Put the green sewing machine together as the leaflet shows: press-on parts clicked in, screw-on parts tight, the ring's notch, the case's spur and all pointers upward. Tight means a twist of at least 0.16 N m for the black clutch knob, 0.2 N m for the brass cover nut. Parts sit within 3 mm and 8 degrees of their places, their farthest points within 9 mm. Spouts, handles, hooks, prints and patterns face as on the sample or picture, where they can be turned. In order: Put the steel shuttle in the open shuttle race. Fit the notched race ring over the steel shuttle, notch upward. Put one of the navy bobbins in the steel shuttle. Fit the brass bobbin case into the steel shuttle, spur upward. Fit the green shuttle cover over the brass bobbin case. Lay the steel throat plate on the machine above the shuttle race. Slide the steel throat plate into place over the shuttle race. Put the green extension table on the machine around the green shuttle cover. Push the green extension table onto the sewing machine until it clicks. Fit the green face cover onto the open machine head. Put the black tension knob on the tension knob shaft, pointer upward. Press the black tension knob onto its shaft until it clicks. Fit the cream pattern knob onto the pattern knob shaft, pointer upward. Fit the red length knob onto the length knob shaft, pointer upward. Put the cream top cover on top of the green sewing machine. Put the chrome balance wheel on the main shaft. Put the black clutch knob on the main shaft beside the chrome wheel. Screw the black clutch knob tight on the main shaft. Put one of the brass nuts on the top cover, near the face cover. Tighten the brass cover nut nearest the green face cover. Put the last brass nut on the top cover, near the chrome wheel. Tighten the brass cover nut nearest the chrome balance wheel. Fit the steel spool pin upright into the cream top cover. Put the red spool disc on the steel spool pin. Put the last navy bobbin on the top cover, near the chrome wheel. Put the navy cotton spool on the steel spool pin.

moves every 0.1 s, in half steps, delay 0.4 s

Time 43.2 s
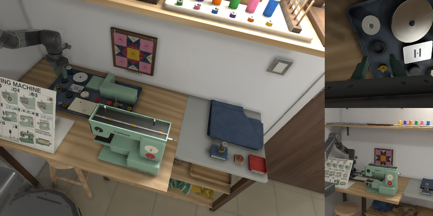C551 R378714469497600493592500460046e358603400

R502510499
R500502497
hold
hold
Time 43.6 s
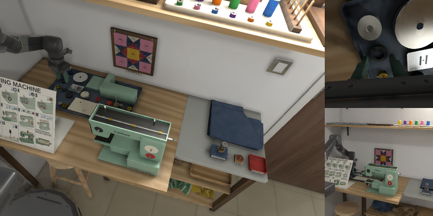C551 R378721469497600492592500461046e358607402

R502498499500500500460
R502500499500500500460
R500500497500500500460
R499498498
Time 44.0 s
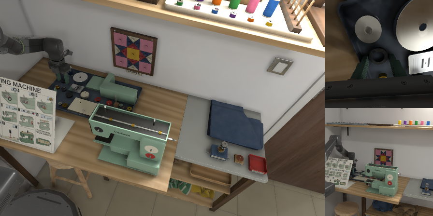C551 R378723469497600493592500461046e358608402

R499496498500500500490
R499498498500500500490
R500498497500500500490
hold
R502498499
